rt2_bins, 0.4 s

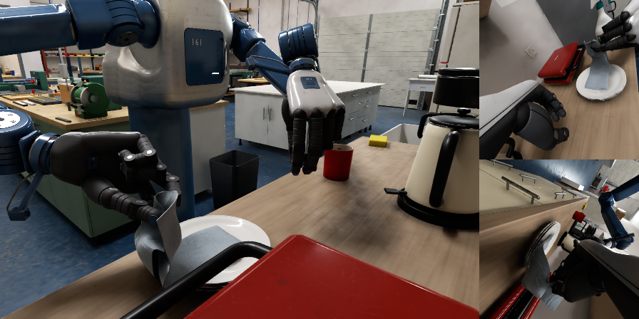R 648 -537 127, 98 -2 -21, -1 99 -14, 0, tips 17 54 178, 34 68 177, 4 73 179, -15 61 79, -31 59 72. L 688 -213 133, 2 -2 -100, -73 68 -3, 25, tips 21 -44 177, 33 -90 178, 9 -90 178, -14 -57 94, -30 -56 85. Camera 989 -747 344, -62 71 -32, 75 66 0

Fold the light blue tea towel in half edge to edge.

0 129 141 128 82 148 154 255 128 128 128 128 128 128 128 128 128 128 128 128 128 128 128 128 128 128 128 128 128 208 128 128 128 128 128 128 128 128 128 128 128 128 128 128 128
